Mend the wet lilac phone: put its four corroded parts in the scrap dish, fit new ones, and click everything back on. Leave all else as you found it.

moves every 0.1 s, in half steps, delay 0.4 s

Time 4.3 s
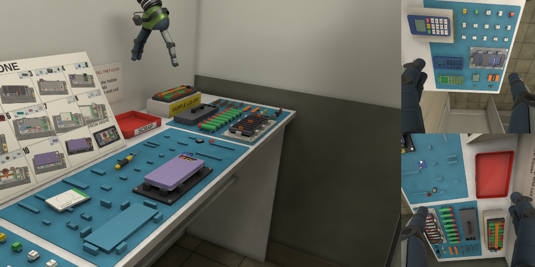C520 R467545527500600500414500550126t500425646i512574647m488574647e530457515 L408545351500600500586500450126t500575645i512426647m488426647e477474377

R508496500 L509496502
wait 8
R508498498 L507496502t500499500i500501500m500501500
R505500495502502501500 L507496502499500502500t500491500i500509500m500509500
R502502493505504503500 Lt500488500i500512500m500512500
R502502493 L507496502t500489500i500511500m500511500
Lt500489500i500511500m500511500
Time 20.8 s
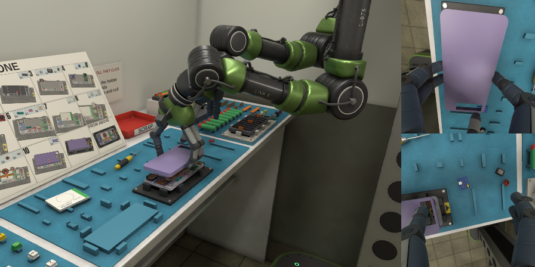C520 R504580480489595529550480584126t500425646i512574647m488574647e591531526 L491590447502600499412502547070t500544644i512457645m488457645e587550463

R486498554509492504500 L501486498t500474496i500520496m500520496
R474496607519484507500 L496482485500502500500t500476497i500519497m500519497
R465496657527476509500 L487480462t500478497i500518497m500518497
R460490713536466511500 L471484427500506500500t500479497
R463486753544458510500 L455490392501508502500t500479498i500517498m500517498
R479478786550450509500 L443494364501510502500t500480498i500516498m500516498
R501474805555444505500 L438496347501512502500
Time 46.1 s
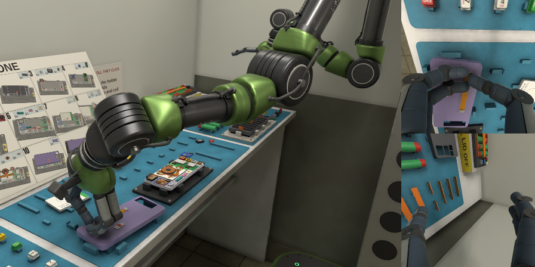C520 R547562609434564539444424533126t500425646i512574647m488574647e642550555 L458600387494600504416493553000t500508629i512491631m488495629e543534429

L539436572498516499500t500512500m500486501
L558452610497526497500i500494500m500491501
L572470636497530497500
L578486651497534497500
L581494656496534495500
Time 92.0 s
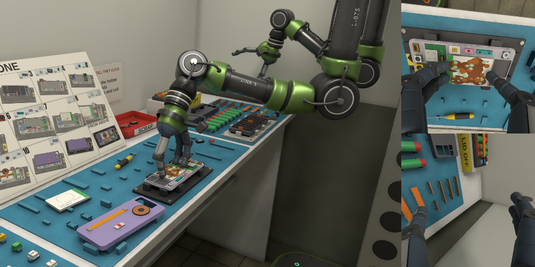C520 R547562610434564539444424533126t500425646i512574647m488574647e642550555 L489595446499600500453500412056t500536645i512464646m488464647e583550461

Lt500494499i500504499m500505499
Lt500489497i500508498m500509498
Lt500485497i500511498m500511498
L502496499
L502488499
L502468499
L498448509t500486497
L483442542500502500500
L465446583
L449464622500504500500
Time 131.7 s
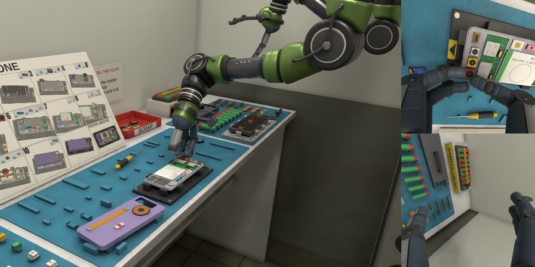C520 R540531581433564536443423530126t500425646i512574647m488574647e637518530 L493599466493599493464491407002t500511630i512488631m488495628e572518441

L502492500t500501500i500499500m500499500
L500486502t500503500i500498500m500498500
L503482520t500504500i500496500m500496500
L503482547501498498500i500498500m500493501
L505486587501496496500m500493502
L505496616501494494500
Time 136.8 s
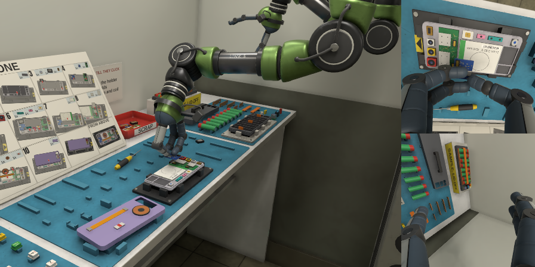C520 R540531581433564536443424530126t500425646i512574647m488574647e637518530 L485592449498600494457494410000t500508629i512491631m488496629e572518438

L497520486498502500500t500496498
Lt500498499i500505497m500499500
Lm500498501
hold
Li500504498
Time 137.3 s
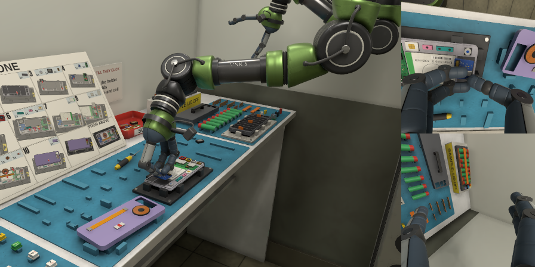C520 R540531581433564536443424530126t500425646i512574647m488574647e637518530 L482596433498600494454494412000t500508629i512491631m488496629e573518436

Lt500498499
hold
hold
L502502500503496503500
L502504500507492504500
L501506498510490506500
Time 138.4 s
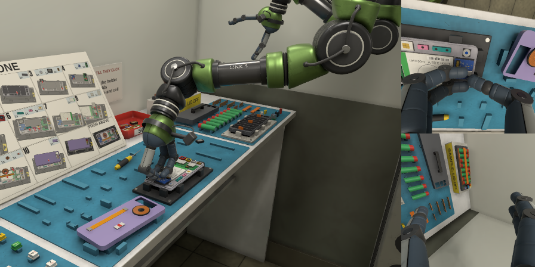C520 R540531581433564536443424530126t500425646i512574647m488574647e637518530 L481598432496600497457495410000t500508629i512491631m488495630e573518436

L501504498493500498500
L501504498489500497500
L502502501
L502502501494500499500
Li500505497m500501500
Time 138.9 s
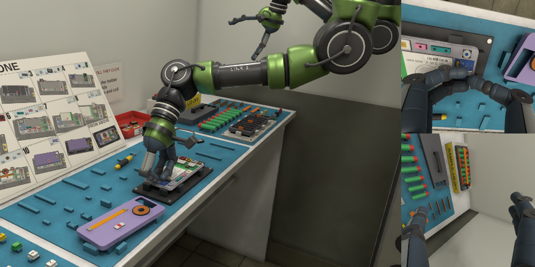C520 R540531581433564536443424530126t500425646i512574647m488574647e637518530 L481599432494600499459497409000t500508629i512491631m488495630e573518436

hold
Lt500497499
Lt500496498i500505497m500501499
Li500506497
Lt500495498m500501499
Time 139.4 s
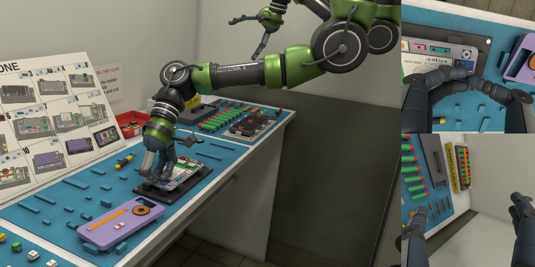C520 R540531581433564536443423530126t500425646i512574647m488574647e637518530 L481599432496600494459493409000t500508629i512491631m488495630e572518436

L502500500t500496498i500505497
Lt500499499i500502499
L502498500t500501500i500499500m500499500
L502492500t500503500i500498500m500497500
L502484501t500504500i500496500m500496500
L503468505500494500500t500509500i500491500m500490501
L508456517500484500500t500509500i500493500m500489501
L516458548502456501500m500491501
L526470582507426504500m500495501
L533484611511402512500
L540494624517388519500
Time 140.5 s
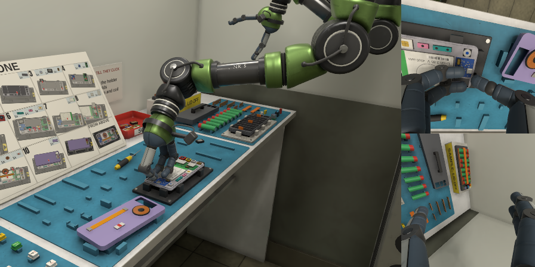C520 R540531581433564536443424530126t500425646i512574647m488574647e637518530 L481597432496600494460493409010t500514629i512485631m488489629e572518436

L541496628525384527500
L545498627534384531500m500499500
L545498627542384529500
L547498627548384519500
L546498629550382504500
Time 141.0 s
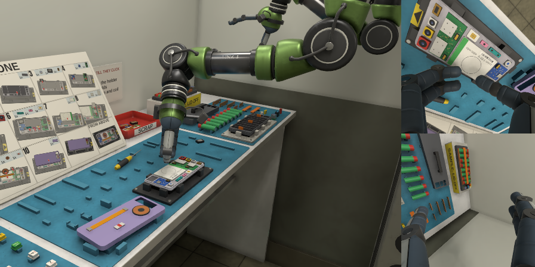C520 R540531581433564536443424530126t500425646i512574647m488574647e637518530 L486592450491600497512498401020t500519629i512482631m488483630e569518439

L544498631549382490500
L541498634541382474500
L539498635532382461500
L538498633517384453500
L536498631506384447500
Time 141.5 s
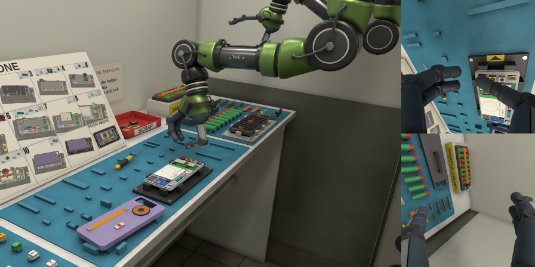C520 R540531581433564536443423530126t500425646i512574647m488574647e637518530 L494592475473596510575528440020t500519629i512482631m488482630e571518440

L535506627496388450500
L534516617492396457500
L527530586493422471500
L519540551496452483500
L510536522
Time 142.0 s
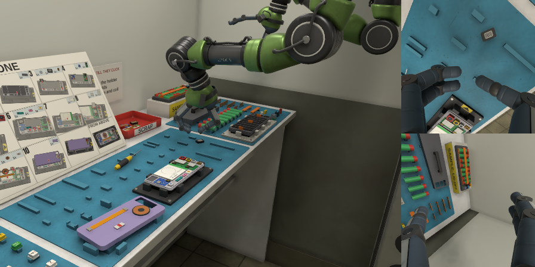C520 R540531582433564536443424530126t500425646i512574647m488574647e637518530 L501592500489599508598510515020t500519629i512482631m488482630e563516446

L504526507
hold
hold
L500502500500500500500
hold
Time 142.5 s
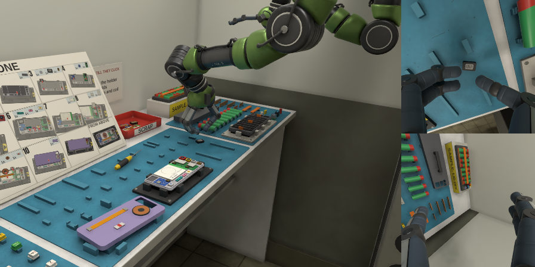C520 R540531582433564536443424531126t500425646i512574647m488574647e637518530 L505598513503600502584496554020t500519629i512482631m488482630e554512455

hold
hold
L502512500500502500500
L500524500502504500500
L500534502
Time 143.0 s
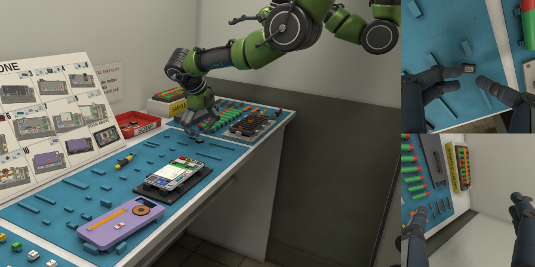C520 R540531582433564536443424530126t500425646i512574647m488574647e637518530 L505600514503600502584496554020t500519629i512482631m488482630e553512455

L500532502
L500522502
hold
hold
hold
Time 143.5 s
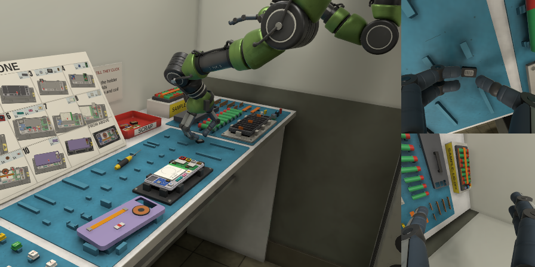C520 R540531582433564536443423530126t500425646i512574647m488574647e637518530 L505603514504600503585495553020t500519629i512482631m488482630e551511457

L501498498
hold
Lt500496500i500504500m500504500
Lt500495500i500505500m500505500
Li500505500
Lt500500501i500501500m500502500
Lt500498499i500502499m500501499
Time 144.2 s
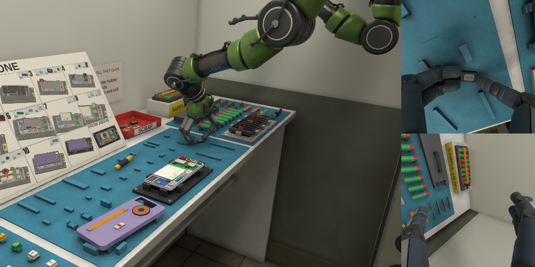C520 R540531582433564536443423530126t500425646i512574647m488574647e637518530 L505605514504600503585495552020t500519629i512482631m488482630e549510458

Lt500496497i500503498m500503498
Lt500494496i500505497m500504497
L502494500
L502486500
L502468500m500504498
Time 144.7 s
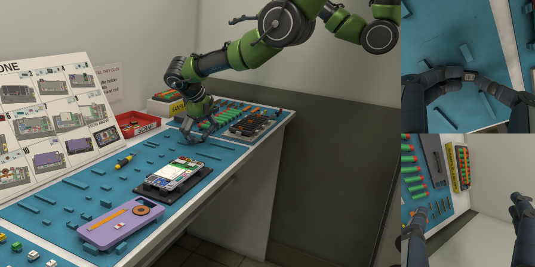C520 R540531582433564536443423530126t500425646i512574647m488574647e637518530 L505605514504600503585495552015t500517630i512485631m488485631e550510458

L501450494
L493432473500496500500
L482422445500490500500
L469438407500482500500
L460460376500476500500
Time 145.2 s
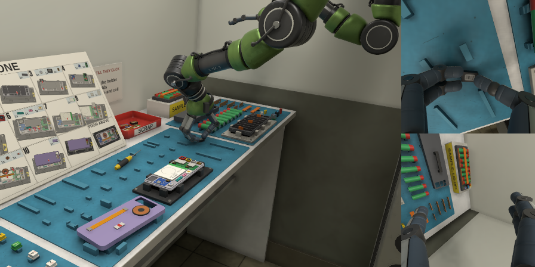C520 R540531582433564536443424530126t500425646i512574647m488574647e637518530 L505604514504600503585495552015t500517629i512485631m488485630e550510457

L454484353500472500500
L450494343500470500500
L449498341500470500500
L449498341498470500500
L450500343498470500500
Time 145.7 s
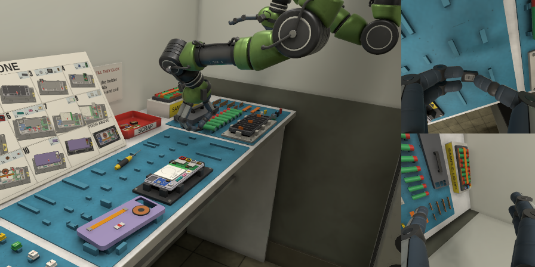C520 R540531582433564536443423530126t500425646i512574647m488574647e637518530 L501592503503600503581495559015t500517629i512485631m488485630e557514449

L450498343498470500500
L449498341498470500500
L449500341498470500500
L451502347498470500500
L456508360500474498500
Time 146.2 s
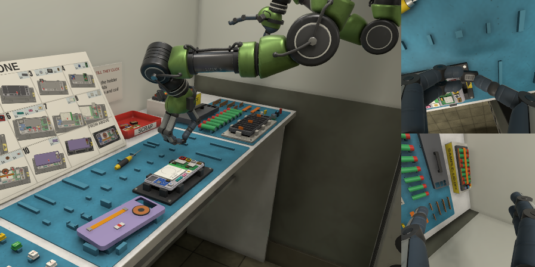C520 R540531581433564536443424530126t500425646i512574647m488574647e637518530 L491591473503600505568495573015t500517629i512485631m488485630e559516439

L467518397498480500500
L480528435498488500500
L492526469498494500500
L499518488
L501508496
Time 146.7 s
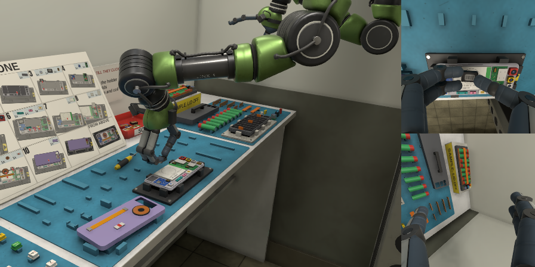C520 R540531581433564536443423530126t500425646i512574647m488574647e637518530 L481592443502600505552494585015t500517629i512485631m488485630e554514432

hold
hold
hold
L502502500496498499500
L500504502493498496500
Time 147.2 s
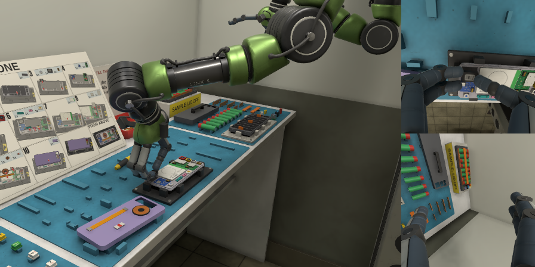C520 R540531581433564536443424530126t500425646i512574647m488574647e637518530 L478596435502600505547495588015t500517629i512485631m488485630e549513429

L500508502490498494500
L500508502490498492500
L500508502
L500508502495498497500
hold
L501502504
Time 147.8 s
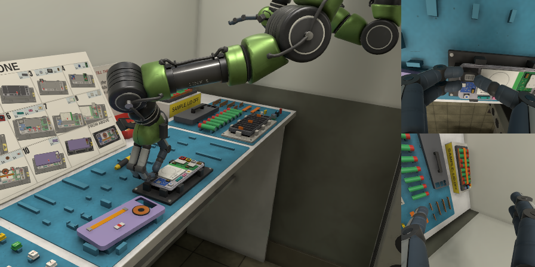C520 R540531581433564536443424530126t500425646i512574647m488574647e637518530 L478597435503600503546496588015t500517629i512485631m488485630e548512430

L503502503507500504500
L502504501514500507500
L504502499514500507500
L503500497
hold
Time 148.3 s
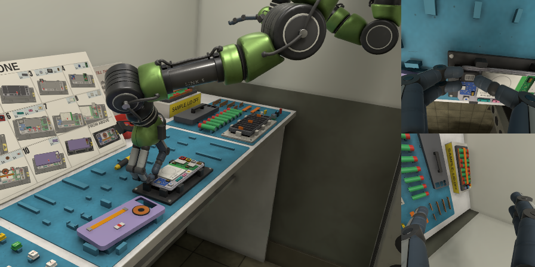C520 R540531581433564536443424530126t500425646i512574647m488574647e637518530 L478599435506600499545498589015t500517629i512485631m488485630e546512430

L502500500
hold
hold
L502498500t500495497i500504498m500503499
L502496500t500498499i500501499m500501499
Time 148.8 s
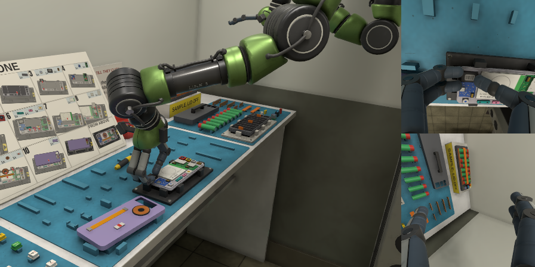C520 R540531581433564536443423530126t500425646i512574647m488574647e637518530 L478599435503600505545494589015t500517629i512485631m488485630e548512429

L502492500t500501500i500499500m500499500
L502484500t500502500i500498500m500498500
L502468500t500504500i500496500m500496500
L502454491500494500500t500507500i500492500m500493500
L501452461498468500500
L500460424494438499500
L500474391492412500500m500498500
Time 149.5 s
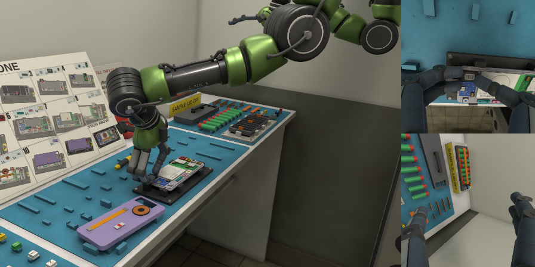C520 R540531581433564536443424530126t500425646i512574647m488574647e637518530 L478599435503600505545494589016t500517629i512484631m488484630e548512429

L500486372492396500500
L501496366492392502500
L501504374493398504500
L502516405495422503500
L502526442497450503500
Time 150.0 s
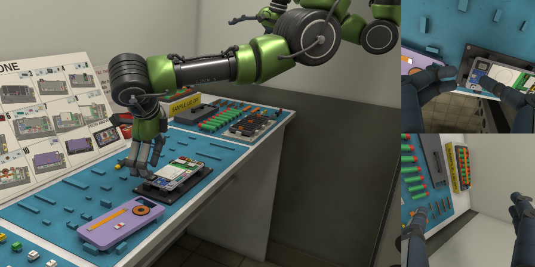C520 R540531581433564536443424530126t500425646i512574647m488574647e637518530 L478591426502600504522496597030t500524629i512476631m488477630e554514428

L502526473
L502520489498490500500
hold
hold
L504500499498500500500
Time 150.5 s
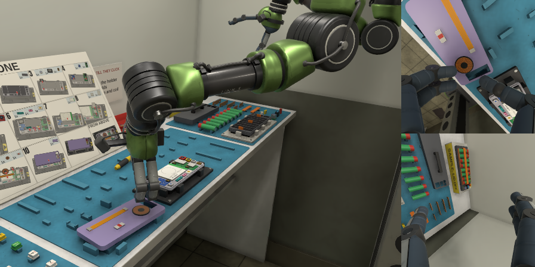C520 R540531581433564536443423530126t500425646i512574647m488574647e637518530 L477592405500600501463499593031t500524629i512476631m488477630e559515424

hold
hold
hold
L500512502
L500526502
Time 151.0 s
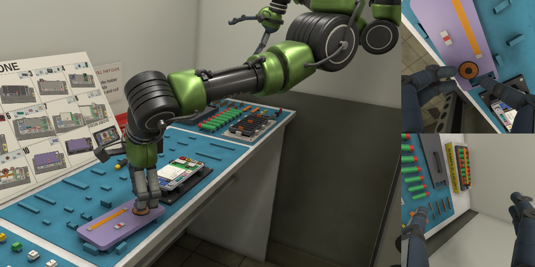C520 R540531581433564536443424530126t500425646i512574647m488574647e637518530 L477595403500600500459500591031t500524629i512476631m488477630e559515424

L500534502
L502532501
hold
hold
hold
L502500500
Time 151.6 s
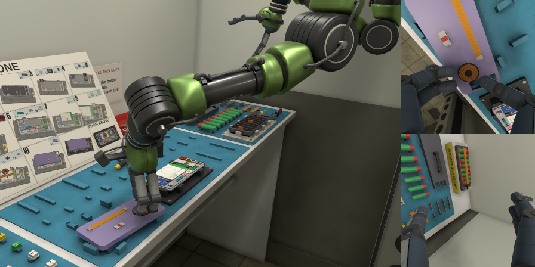C520 R540531581433564536443424530126t500425646i512574647m488574647e637518530 L477598403500600499459501591031t500524629i512476631m488477630e558515423

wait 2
Lt500496501i500504500m500504500
Li500505500m500505500
Lt500495500i500505500m500505500
Lt500495500i500505500m500500501
Lt500495500i500501500m500499500
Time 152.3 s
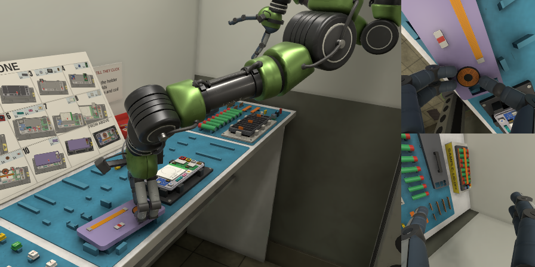C520 R540531581433564536443423530126t500425646i512574647m488574647e637518530 L477601404500600499459501591031t500524629i512476631m488477630e558515423

Lt500499499i500501499m500502499
L504502499500500500500t500497498i500504498m500504498
Lt500495497i500506497m500506498
Lt500494497i500506497m500506498
hold
